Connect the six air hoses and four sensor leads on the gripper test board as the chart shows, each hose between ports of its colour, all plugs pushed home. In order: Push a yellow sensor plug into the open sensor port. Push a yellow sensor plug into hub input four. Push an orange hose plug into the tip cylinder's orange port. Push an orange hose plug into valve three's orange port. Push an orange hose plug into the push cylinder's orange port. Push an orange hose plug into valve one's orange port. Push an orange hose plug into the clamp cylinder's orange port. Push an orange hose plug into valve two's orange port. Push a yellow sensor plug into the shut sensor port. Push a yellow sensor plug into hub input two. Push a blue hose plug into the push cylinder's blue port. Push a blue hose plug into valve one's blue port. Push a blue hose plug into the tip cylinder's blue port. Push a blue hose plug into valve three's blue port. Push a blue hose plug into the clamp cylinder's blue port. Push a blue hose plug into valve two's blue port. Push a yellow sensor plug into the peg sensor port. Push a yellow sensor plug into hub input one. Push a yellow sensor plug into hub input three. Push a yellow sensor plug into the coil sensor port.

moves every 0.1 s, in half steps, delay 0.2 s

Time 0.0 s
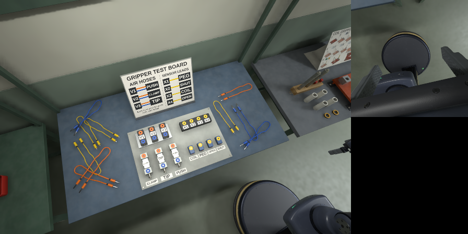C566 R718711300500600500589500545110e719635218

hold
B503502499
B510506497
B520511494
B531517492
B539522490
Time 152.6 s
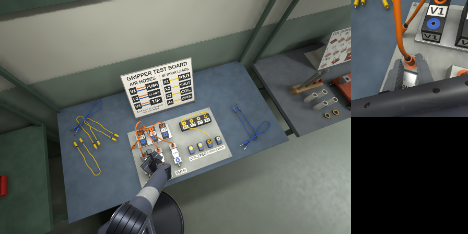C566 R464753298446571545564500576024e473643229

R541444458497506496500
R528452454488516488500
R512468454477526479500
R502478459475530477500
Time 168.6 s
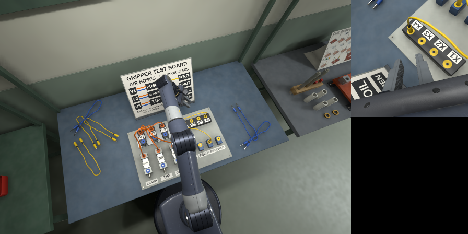C566 R532732371564576488481500402024e517677298

hold
R482488490500498500500
R463476483500494502500
R444464478501480506500
R434458473502466512500
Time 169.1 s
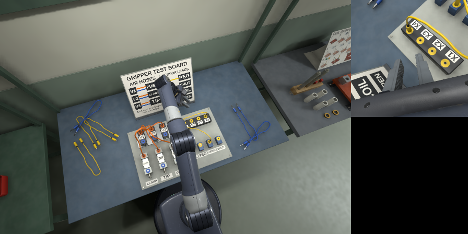C566 R529730370564576489483500402024e516676297

R430458474500454516500
R432464477499446518500
R437470481497442519500
R443476482495440519500
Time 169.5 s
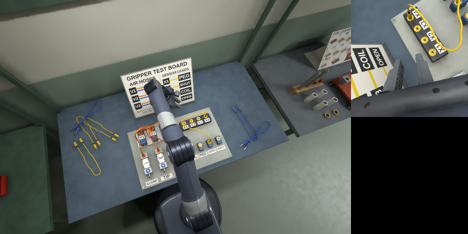C566 R515722365558581506511500401024e513664286

R443480480493440519500
R445480480490442518500
R445482480488442516500
R444486478486440516500
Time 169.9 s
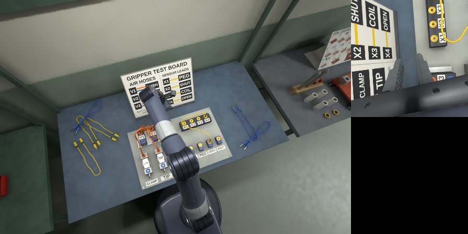C566 R502717361539589525554500416024e514653273

R444488476486440514500
R444488474486440512500
R443492472483442508500
R443496472481442507500
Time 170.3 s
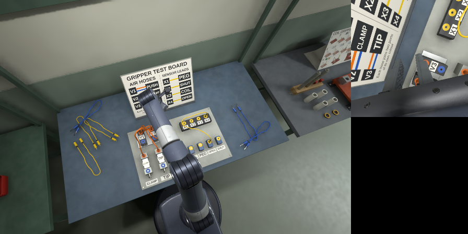C566 R489714356517595528586500448024e516648266

R443496472481440507500
R448496473480440505500
R447500471480440501500
R447500469482440499500
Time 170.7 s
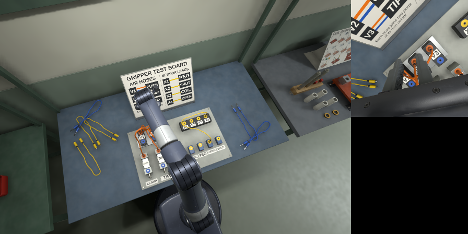C566 R476713350502598518600500491024e515648266

R449500469481440497500
R449498471483440494500
R448500473489440495500
R447500471496440499500
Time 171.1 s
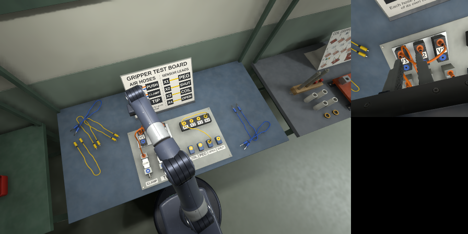C566 R465713344499600504593500537024e510652269

R447498471498438500500
R448498473500438500500
R448498473500438500500
R448498473500438502500
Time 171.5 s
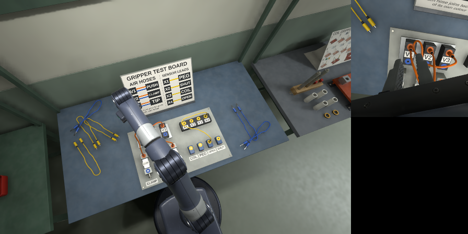C566 R453713338500600500566500575024e503655271

R448500475500438502500
R448498473500436500500
R448500473500438498500
R450498475499438496500
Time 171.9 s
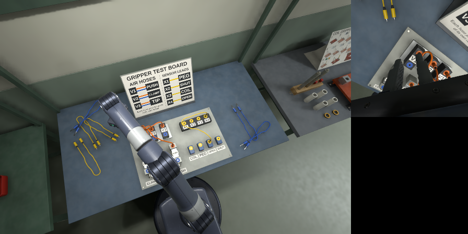C566 R441713332500600500524500597024e498658270

R452500476502440488500
R454502476505442481500
R456506478507442479500
R459508480507442479500
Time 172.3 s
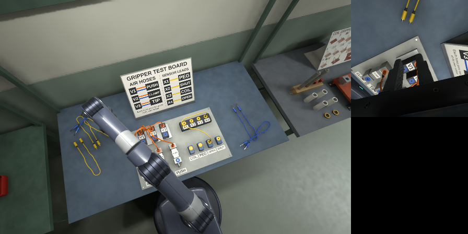C566 R429714327507600502478499598024e489664270

R457510480511442480500
R455514482514440482500
R457516484516442484500
R456518486518442485500
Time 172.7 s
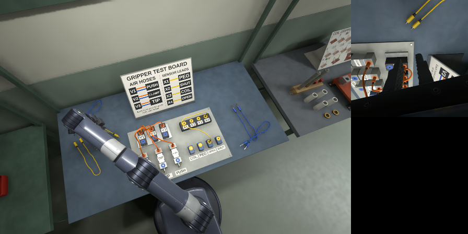C566 R419716323519597515438500578024e477673267

R455520484518442487500
R455524484521442491500
R456526486521442493500
R458528486522440495500
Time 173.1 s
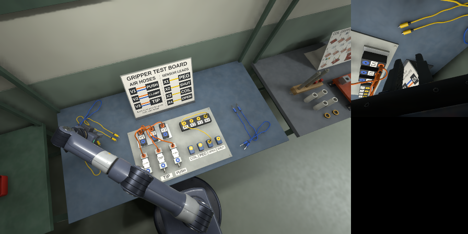C566 R409721320518591536410500544024e472673260

R458532488522442499500
R458532486524442501500
R456534486523442503500
R453536484521440505500
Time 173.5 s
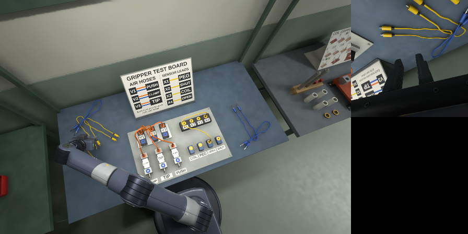C566 R399728317501583556400500501024e474666252

R449542485521442509500
R443550482522442511500
R433564483518448512500
R428574490512458510500
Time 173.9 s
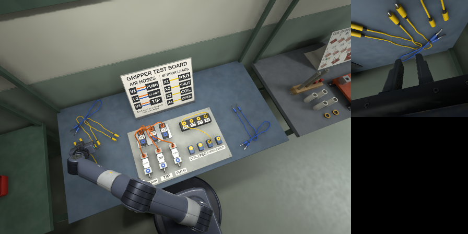C566 R387737314471572563409500458024e477663249

R439572509507474507500
R453558525
R470538529
R483522521
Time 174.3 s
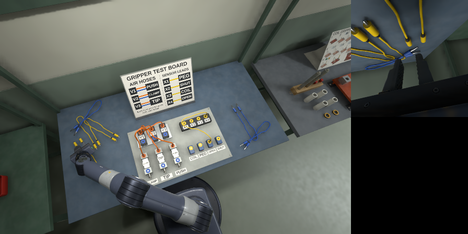C566 R373752313451565559424501435024e470671251

R493510511500500502500
R501502504
hold
hold
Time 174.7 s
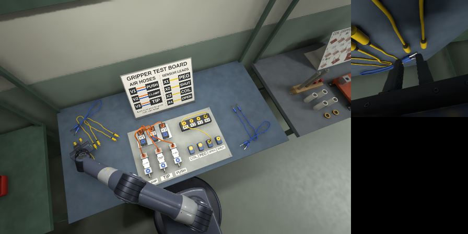C566 R369757317451564559424501435024e466678254

hold
hold
hold
R504496499
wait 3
R499504506
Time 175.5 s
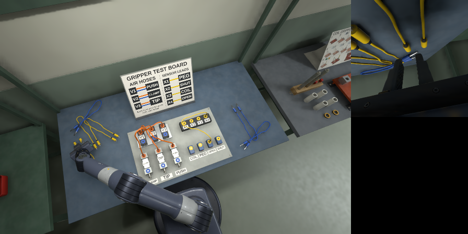C566 R369756317451564559424500435024e466678255

R494512513500500502500
R490516518503502504500
R488518518
R487520520502500502500
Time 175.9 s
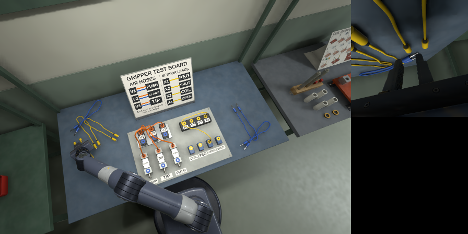C566 R368758319450564559424500435024e465680256

R489524520502500502500
R490522514
R493518509
R499512504
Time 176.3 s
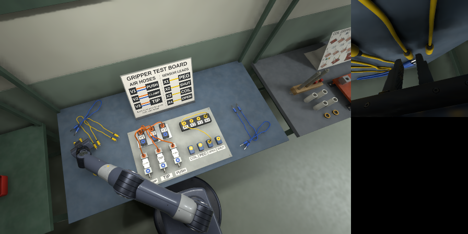C566 R365764324450562560423500436024e462687258

R500508502
hold
R502504500
R502504500500500500475
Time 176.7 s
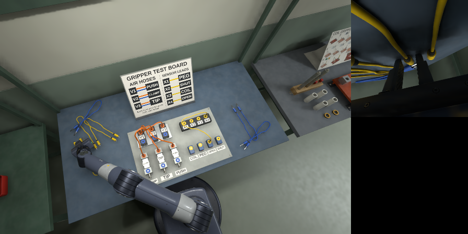C566 R364766325450562560423500436024e461690259

hold
hold
hold
hold
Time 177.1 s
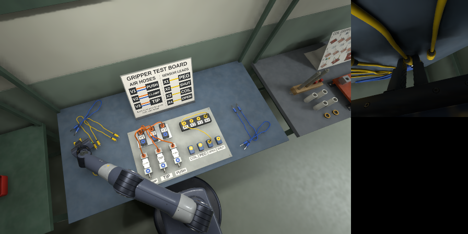C566 R364766325449562560423500436013e461690259

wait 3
R502482500
R502456500
R505424495
R514408488500502500500
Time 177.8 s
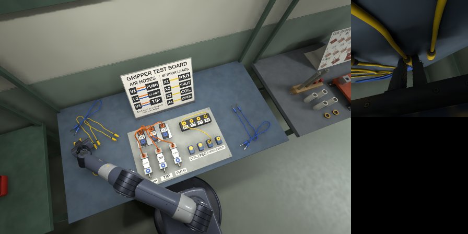C566 R364765325450562560423500436012e461690259

R536402469498508498500
R559406449495514497500
R580418434491524493500
R591436429484534490500
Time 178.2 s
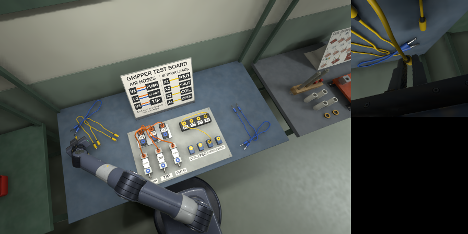C566 R367748322451563561422500438012e467677255

R596446422480544489500
R600452419478552489500
R599452417474556489500
R599450417473556492500
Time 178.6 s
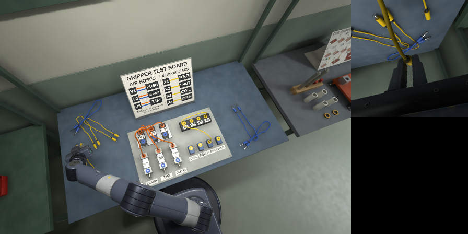C566 R386732306470571564409499458012e478660244

R601450415471558496500
R599452413471556498500
R599450411472558502500
R595450414472556504500
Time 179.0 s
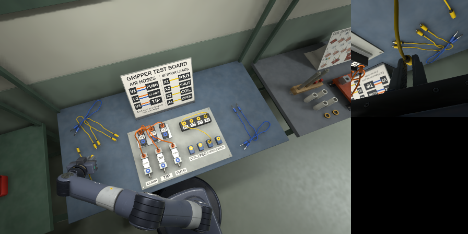C566 R407722288498584555400499498012e487651237

R595448412473558506500
R594448410473558510500
R592448410476558514500
R589444415478556515500
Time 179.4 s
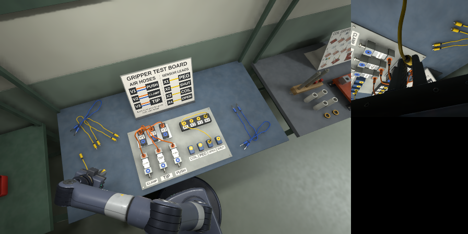C566 R428712269513593534408499539012e501643232

R578434422478556517500
R558426441480556519500
R503428493483558521500
R446434548485558522500
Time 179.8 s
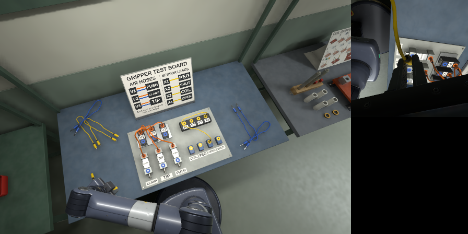C566 R447699251511599512432498573012e522637227

R412450579487556524500
R403460586492556527500
R402462591496558529500
R404462590498556529500
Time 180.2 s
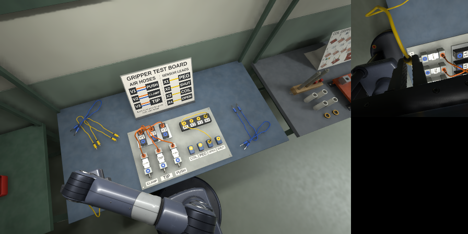C566 R439685257497600499468500595012e520637230

R403456588502556530500
R404448580504558530500
R422426537508558529500
R450410487510556527500
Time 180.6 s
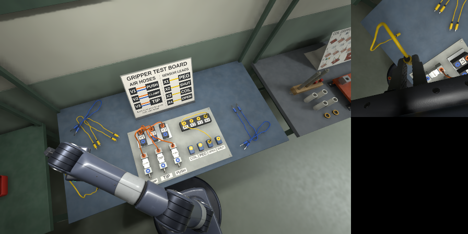C566 R418677275476597502509500600012e505642240

R484404442514556526500
R508414416516554524500
R523418404517552522500
R520430410517546518500
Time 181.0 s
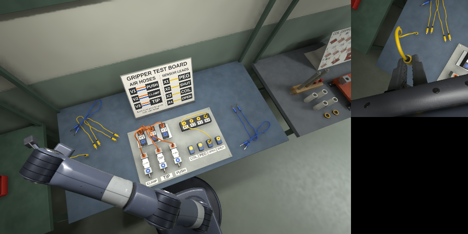C566 R406659275463590522550499587012e499645237

R492470441514538514500
R464514477510528511500
R455542512505518505500
R464546533505510503500
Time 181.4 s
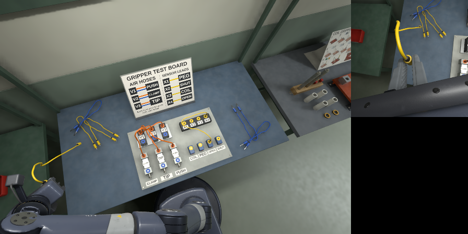C566 R408646256462580546577499564012e502642226

R474540534502504502500
R485524522
R493512511
hold
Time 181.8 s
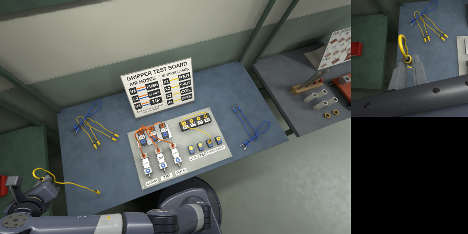C566 R400655261465578552583500556012e496645227

hold
hold
hold
hold
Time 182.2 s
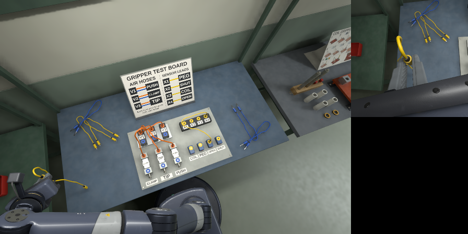C566 R399657262465578552583500556012e496645227

B499498500
B493491500
B483480500
B474469500
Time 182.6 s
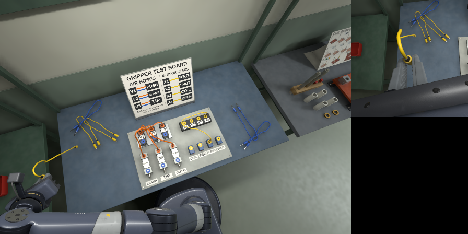C566 R399657262465578552583500556012e496645227

B468462500
B466459500
B468461500
B474468500
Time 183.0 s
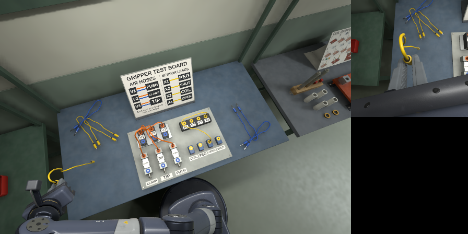C566 R414657257465578552583500556012e511645222

B483479500
hold
hold
hold
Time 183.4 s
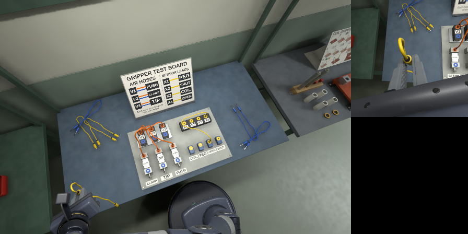C566 R431656250465578552583500556012e528645215

hold
hold
hold
hold
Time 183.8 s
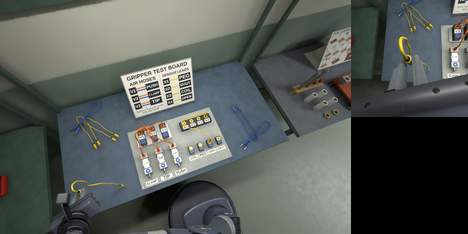C566 R431657250465578552583500556012e528645215

hold
hold
hold
hold
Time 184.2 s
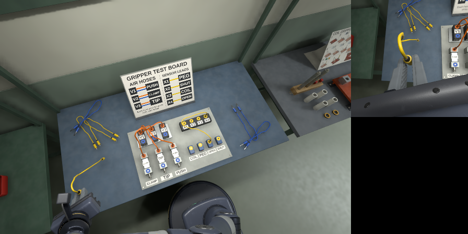C566 R431657251465578552583500556012e528645215

hold
R521492509
R542486522
R563478533
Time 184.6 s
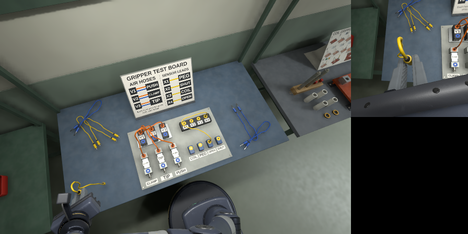C566 R431657251465578552583500556012e528645215

R577474542
R594468549
R607464556
R611466557
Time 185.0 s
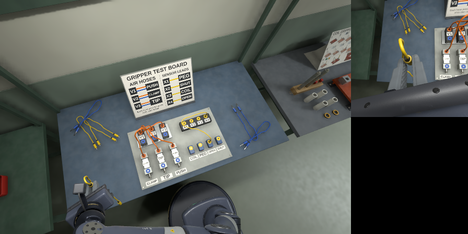C566 R443653257464578552582500557012e540640217

R613470557
R615474554
R616478552
R618482550
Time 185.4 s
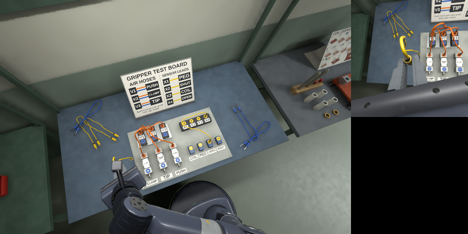C566 R466646269464578552582500557012e559636216

R620486548
R620490546
R619492544
R619494544
